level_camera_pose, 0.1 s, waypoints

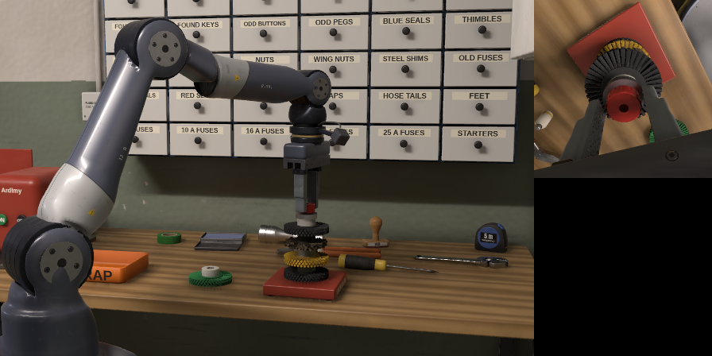R 77 235 1401, -1 100 0, -50 0 -87, 41. Camera 406, 0 13 99, 100 0 0
R519559600499600500450500413041

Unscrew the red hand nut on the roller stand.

R519559600499600500405499470041
